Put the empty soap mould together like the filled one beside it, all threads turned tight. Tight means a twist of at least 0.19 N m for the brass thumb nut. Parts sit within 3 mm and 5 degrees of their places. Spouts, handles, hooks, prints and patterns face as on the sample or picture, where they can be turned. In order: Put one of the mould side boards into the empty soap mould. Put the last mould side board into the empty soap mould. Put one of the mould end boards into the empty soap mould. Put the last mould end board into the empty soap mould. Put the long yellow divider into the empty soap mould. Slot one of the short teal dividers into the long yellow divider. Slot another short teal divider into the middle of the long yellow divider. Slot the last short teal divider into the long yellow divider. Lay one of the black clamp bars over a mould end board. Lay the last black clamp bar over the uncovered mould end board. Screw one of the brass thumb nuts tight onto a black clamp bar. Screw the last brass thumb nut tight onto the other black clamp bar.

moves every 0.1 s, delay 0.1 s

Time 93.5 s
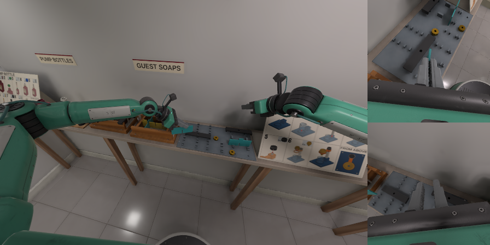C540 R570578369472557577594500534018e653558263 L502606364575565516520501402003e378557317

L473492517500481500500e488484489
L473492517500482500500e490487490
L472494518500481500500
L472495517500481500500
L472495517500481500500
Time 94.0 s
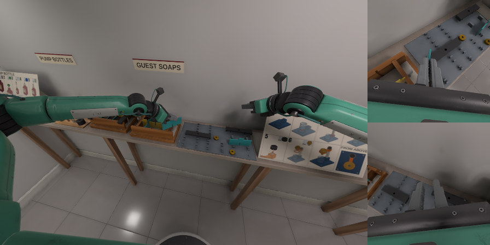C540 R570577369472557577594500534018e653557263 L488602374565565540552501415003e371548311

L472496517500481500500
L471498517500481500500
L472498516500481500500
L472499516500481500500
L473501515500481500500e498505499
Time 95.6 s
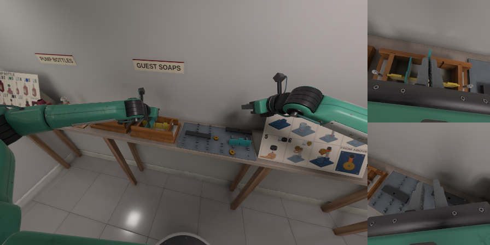C540 R570577369472557577594500534018e653558263 L459606392517564575597501476003e367555309

L500503499
L500505499
L500504499
L499503499
L499502499
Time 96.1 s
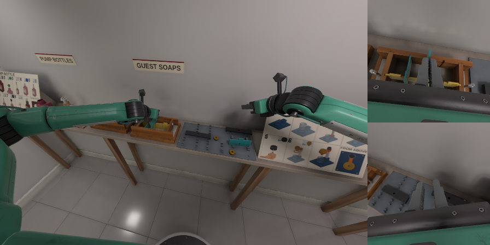C540 R570577369472557577594500534018e653558263 L459608392518564574597501476003e367556309

L500501499
L501500498
L500501498
L500501499
hold
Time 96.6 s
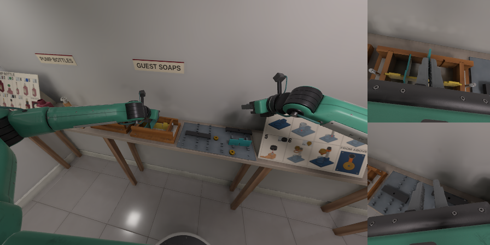C540 R570577369472557577594500534018e653558263 L459609392518564575597501476003e367556309

L500501500
hold
hold
L500503499
L500507498
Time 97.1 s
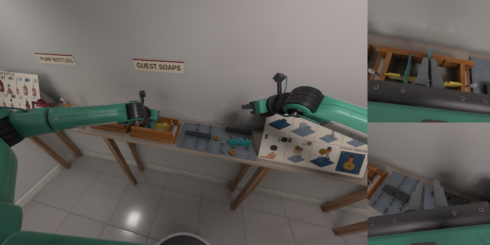C540 R570577369472557577594500534018e653558263 L459610392518564574597501476003e367557309

L500509499
L500509499
L499506500
L499503500
L500501499
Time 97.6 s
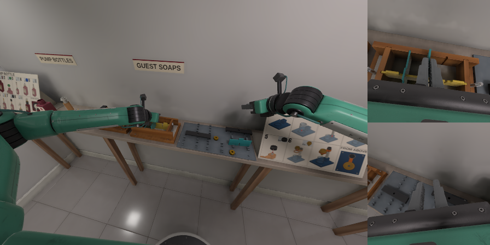C540 R570577369472557577594500534018e653558263 L459614392518564574597501476003e367559309

L500501498501500500500
L500501498
L500501499
hold
hold
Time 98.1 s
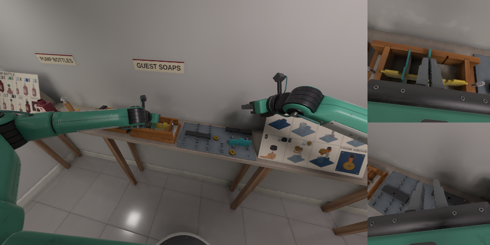C540 R570577369472557577594500534018e653558263 L459615392518564575597501476003e368560309

hold
L499503499
L499506499e502500502
L499509499
L500508499
L500507499
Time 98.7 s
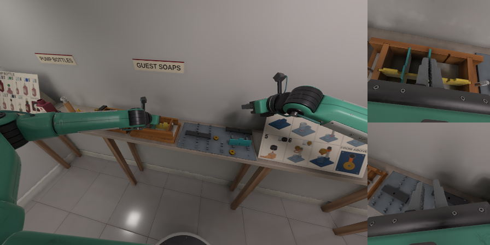C540 R570577369472557577594500534018e653558263 L459618392518564575597501475003e368560309

hold
L499501499
hold
hold
L500500499500500499510
hold
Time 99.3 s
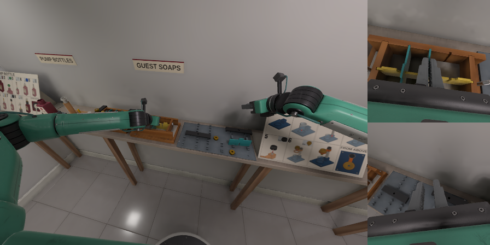C540 R570577369472557577594500534018e653558263 L459619392518564574597501475003e368561310

hold
hold
hold
hold
R500493498 L499493500
R501487496 L500487499
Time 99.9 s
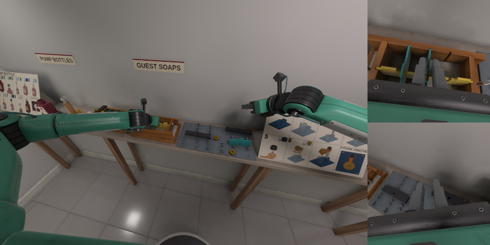C540 R570577369472557577594500534018e653558263 L459620392519564574597500475013e368561309

R505478489 L505483497500504500500
R509472482 L512482495499509500500
R514470473 L525484492499513500500e506487505
R518472466 L537486488499516500500e510487509
R522476460 L547489485499519501500e518490515
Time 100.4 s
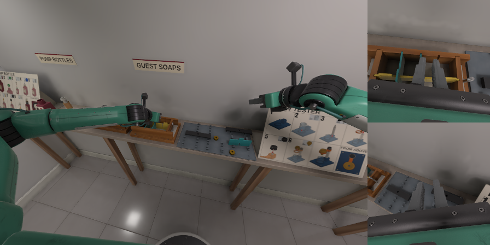C540 R574566362472557577594500534018e656555257 L465612391527565571594500465013e368557309

R523481458 L551490484499519501500e521491517
R522486460 L554492483499518500500e525489519
R519492464 L554495482499518500500e529490520
R513496474 L554496482500518501500
R508499484 L555496482500518501500
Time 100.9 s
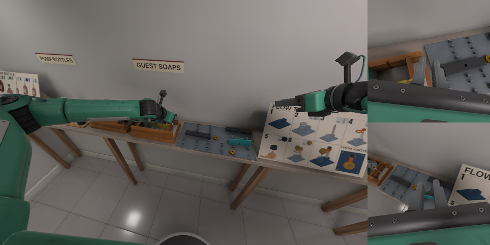C540 R585557341472557578594500534018e660555233 L491608382548567557576500436013e379551318

R503501493 L554499482499517500500e534493519
L554499482499517500500e537490518
L554500481499517501500e539491517
L553501481500517501500e541496516
L552502481500517501500e541497514
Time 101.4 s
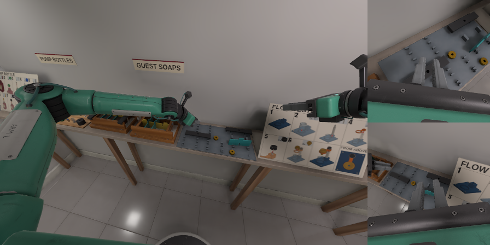C540 R587557337472557577594500534018e660556228 L521607372563568538552500415013e398547328

L552504481500517501500e543502513
L552505482500517501500e545509512
L551507481500518501500e543516510
L550508481500519500500
L548510482500519500500
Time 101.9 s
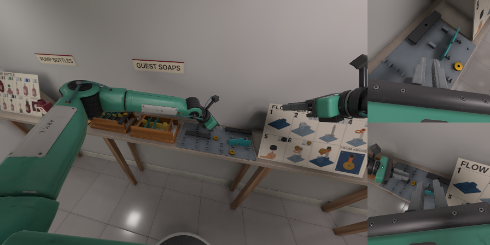C540 R587558337472557577594500534018e660556228 L549610363570570516522500403013e421549335

L541512484500517501500
L533513486500516501500
L521511490501513500500
L510509494501509500500
L503505497500505500500
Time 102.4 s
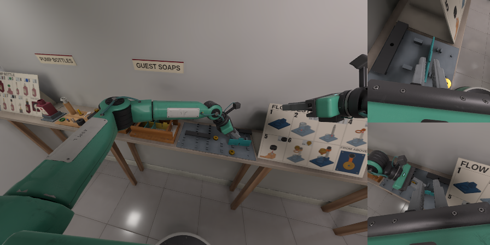C540 R587557337472557577594500534018e660556228 L569617355571571494492500400013e440564336

L500501499500502500500
hold
L499499499
L498500499
L498503499
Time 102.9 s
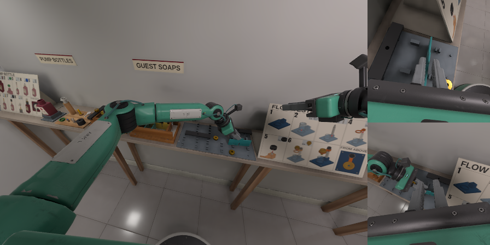C540 R587557337472557577594500534018e660556228 L571619355570571491487500401013e442567336

L497508499
L498513499501500500500
L498515499
L499512499
L499506499
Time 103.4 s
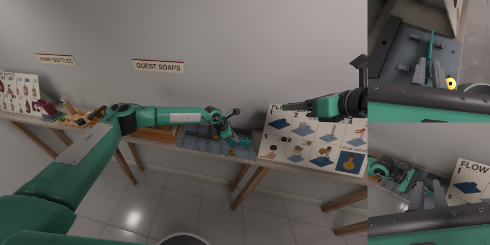C540 R587557337472557577594500534018e660556228 L570625354570571492487501401013e442570335

hold
hold
L499499499500500500487
hold
hold
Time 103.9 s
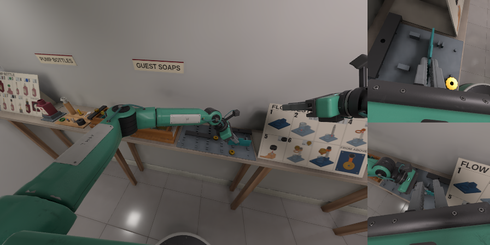C540 R587557337472557577594500534018e660556228 L570626354570571492487501401003e442571335

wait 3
L499495499
L499490499
L499484499
L499480499
L498482499
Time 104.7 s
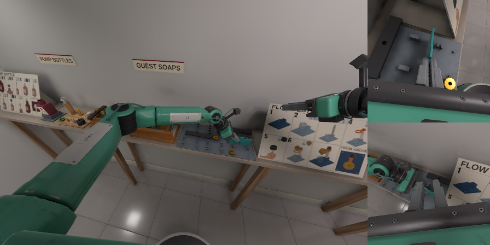C540 R587557337472557577594500534018e660556228 L570622354570571492487501401003e441569335

L498488499
L499493499
hold
hold
hold
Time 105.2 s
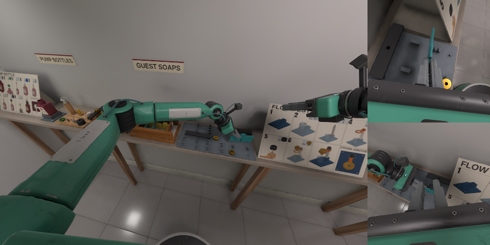C540 R587557337472557577594500534018e660556228 L570617354570571492487501401003e441566336

L496494500500497501500
L492489502500493503500
L485484504501490505500
L477481505500488506500e490463500
L468481507500486507500
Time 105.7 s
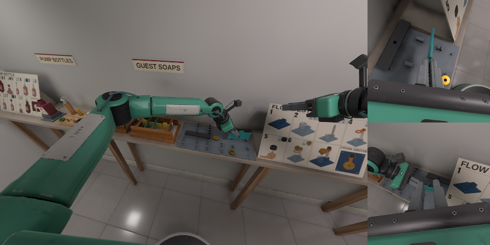C540 R587557337472557577594500534018e660556228 L565613356567575500498501400003e439559336

L461483508499484507500
L457486508499483507500
L454488510498483507500
L452490510498483506500
L450491510498482505500
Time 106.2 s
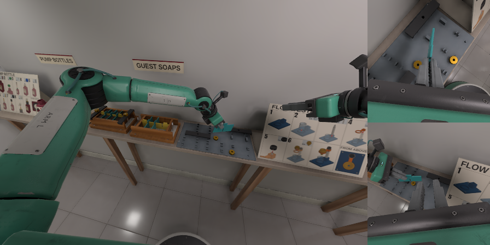C540 R587557337472557577594500534018e660556228 L544605362554582516528501404003e426539334

L448491510498482504500e468477488
L446492510499482503500e468480487
L446494511500482501500e466487487
L447496511500482500500e465491486
L447498511500482499500e466493485
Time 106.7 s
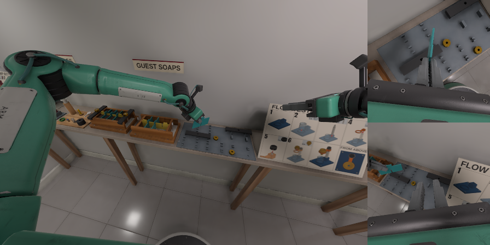C540 R587557337472557577594500534018e660556228 L516602368542585531558501419003e408528327

L447498511501482499500e465495484
L448499510503483498500e466499484
L449500510504482497500e467502484
L452501510505483497500e469506485
L454503510505483497500e472509486
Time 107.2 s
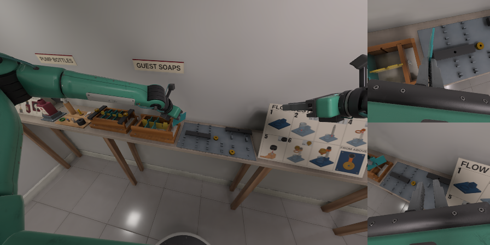C540 R587557337472557577594500534018e660556228 L489602374533582547582501442003e389526318

L457505510506483497500e474511487
L460506509507483497500e480513490
L467508507507484498500e485514494
L475510505507485498500e490515498
L486512503505490498500e497513502
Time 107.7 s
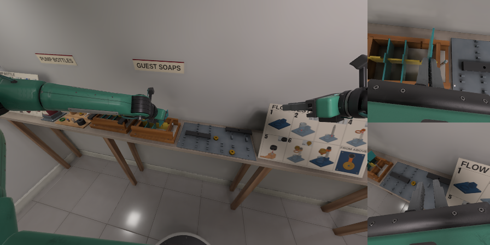C540 R587557337472557577594500534018e660556228 L469605379520574564595501469003e376532312

L494511501503495499500
L498506500
R499499498
hold
hold
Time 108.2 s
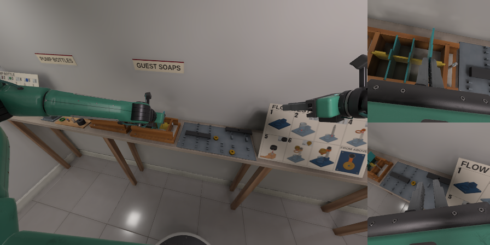C540 R587557337472557577594500534018e660556228 L467609380516571568597501476003e375536312

L500501498
L499503499
L499504499500501500500
L499504499
L499503499
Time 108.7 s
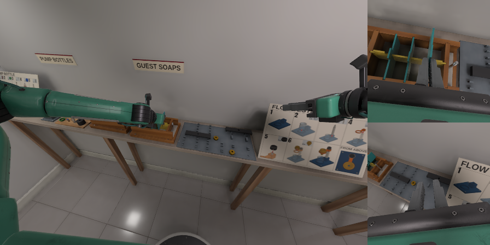C540 R587557337472557577594500534018e660556228 L467610380517571568597501475003e375537313

L499502499
L500501499
L500501498
L500501498
L499502499
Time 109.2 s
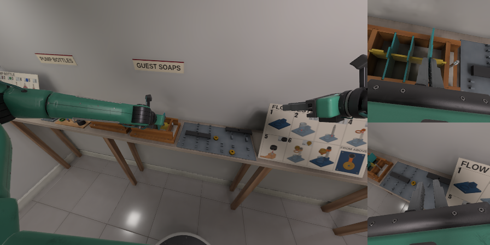C540 R587557337472557577594500534018e660556228 L467611380516571568597501475003e375538313

hold
hold
hold
hold
L500503499
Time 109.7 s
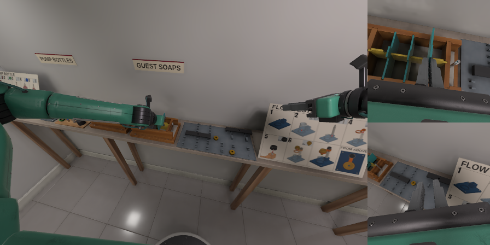C540 R587557337472557577594500534018e660556228 L467612380516571568597501475003e375538313

L500507499
L500509499
L499507499
L499505499499500500500
L499503499
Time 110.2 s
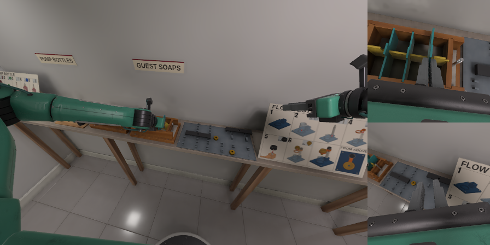C540 R587557337472557577594500534018e660556228 L467616380517571568597501475003e376540314

L500501499
L500501499
L500501499
L499501499
hold
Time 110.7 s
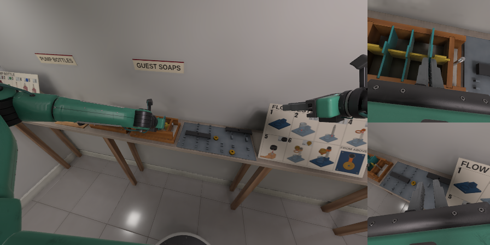C540 R587557337472557577594500534018e660556228 L467617380516572568597501476003e376541314

hold
hold
L500503499e502501502
L500506500501500500500e503502503
L500509500e502504503
L499510499501500499500
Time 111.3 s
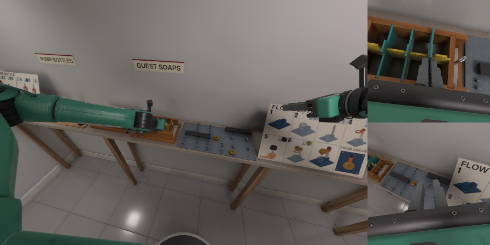C540 R587557337472557577594500534018e660556228 L467619380516572568597501476003e376542315

L499507499
L499503499
L500500499
hold
hold
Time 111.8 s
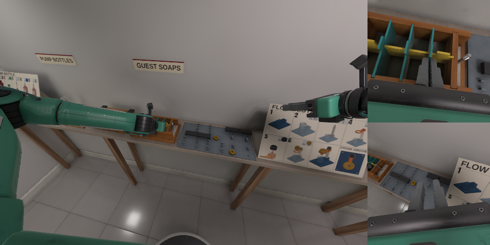C540 R587557337472557577594500534018e660556228 L467622380517571569597501476003e376544315

hold
L499500499500500500510
hold
hold
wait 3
L500493499
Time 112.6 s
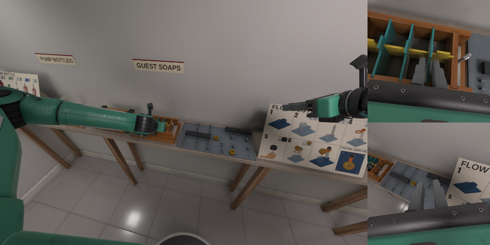C540 R587557337472557577594500534018e660556228 L467622380516571569597501476013e377544315

L500486499
L501479499499503500500e500484496
L502477498497506501505
L508480498495511501500
L513486497494515502507
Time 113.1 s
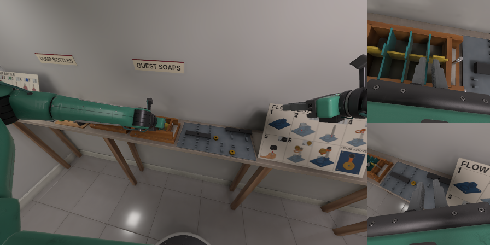C540 R587557337472557577594500534018e660556228 L467615380519572566596501472014e376538314

L517490497494518503500
L520492496494518503503e511483503
L521494496495518503500e514484505
L522495496496518503503e516488507
L523497496496519502500e515494508
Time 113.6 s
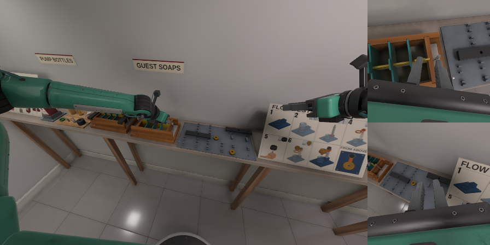C540 R587557337472557577594500534018e660556228 L477610378533580550583501444024e380529314

L524498496497519502500e516499510
L524499496498519502500
L525500496499519501505
L524501496500519500500
L525503496501519500500
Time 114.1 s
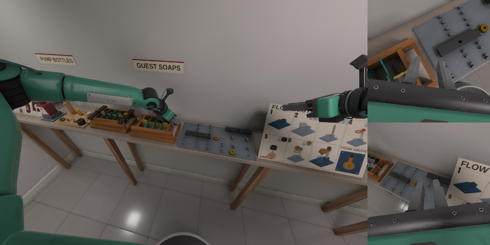C540 R587557337472557577594500534018e660556228 L490609377544584532559500419032e387529319

L524504497501519498500
L524505497502519497505
L523506496502519496500
L523506496502518495500
L522507496501518493500
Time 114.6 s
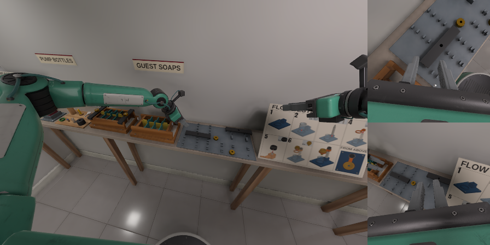C540 R587557337472557577594500534018e660556228 L503612375556581516527500404037e392541325

L522509496501518493500
L520511496501517492500
L519512496501517491500
L516514496500517491500
L514515496500516491500
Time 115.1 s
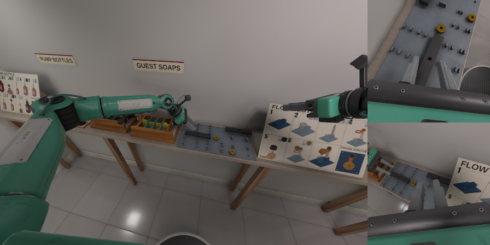C540 R587557337472557577594500534018e660556228 L515618373568573497495500400037e398560329

L509515496500513492500
L505513496499510494500
L501507498
hold
L499499499501500500500
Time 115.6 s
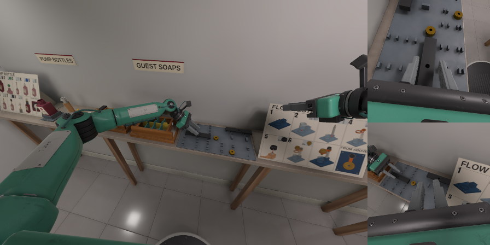C540 R587557337472557577594500534018e660556228 L520625372574564480474500403037e403575329

hold
hold
L499504499
L499509499
L499510499
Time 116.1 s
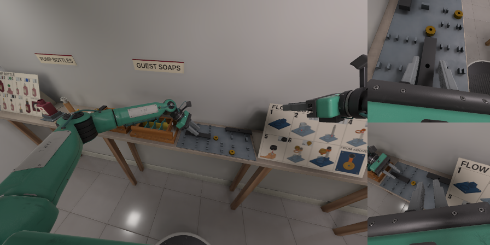C540 R587557337472557577594500534018e660556228 L520625372574564481474501403037e403575329

L499507500
hold
L499500499
L499499499500500500463
L499499499
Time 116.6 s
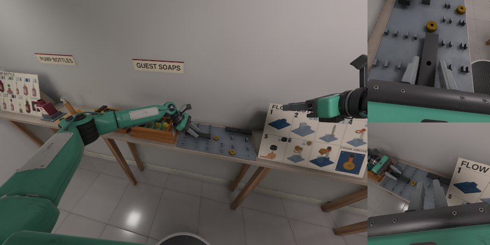C540 R587557337472557577594500534018e660556228 L520629372574564480474501403037e404577329

hold
hold
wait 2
L499493499e500493501
L499487499e501492502
L499484499e501492502
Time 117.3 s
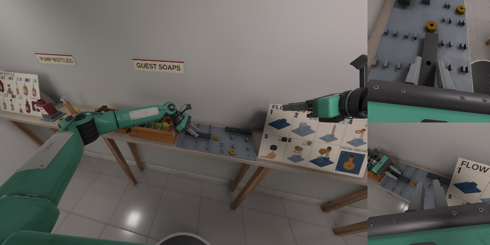C540 R587557337472557577594500534018e660556228 L520628372574564480474500403029e403576329

L499485499
L499490500
hold
hold
hold
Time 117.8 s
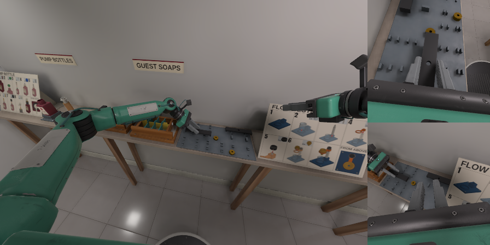C540 R587557337472557577594500534018e660556228 L520623372574564480474501403029e403573330

L497493499501497501500
L494487500501494503500
L488481503501490505500
L482480504501487506500
L475479506501485507500
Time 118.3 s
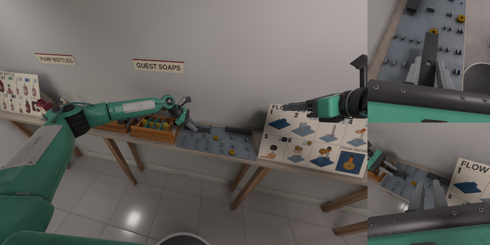C540 R587557337472557577594500534018e660556228 L517617373572568490485501401029e400567329

L470481506500484508500
L467483506499484507500
L465486507499483507500
L463488507499483506500e481470486
L461488507499483505500
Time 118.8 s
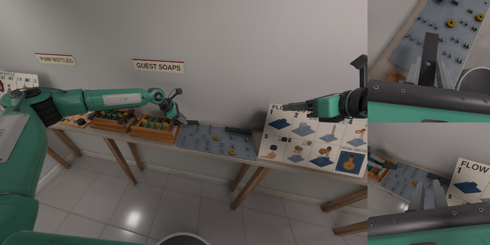C540 R587557337472557577594500534018e660556228 L501609377562578510515500401029e389550324

L459489507499482504500
L459491507499482504500
L458492507499482503500
L457493507499482502500
L457495507500482500500e480490481
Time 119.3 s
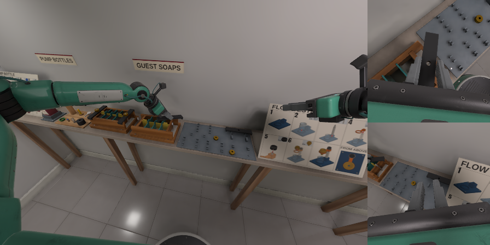C540 R587557337472557577594500534018e660556228 L479604382551582527546501411029e378538315

L457495507501482499500e481491481
L458496507501482498500e481495481
L460497507502482498500e481499481
L460499508504482497500e482500481
L461500507504482497500
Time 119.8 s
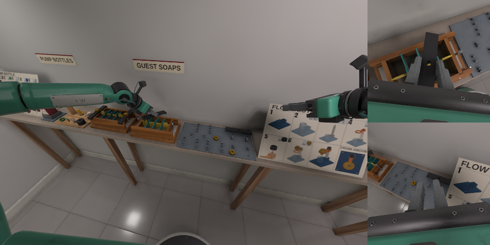C540 R587557337472557577594500534018e660556228 L457603387541580545573501432029e366534304

L463500507505483496500
L465502506506483496500
L466504506507483497500
L469505506507483497500e486521488
L474507505507484497500e489524492
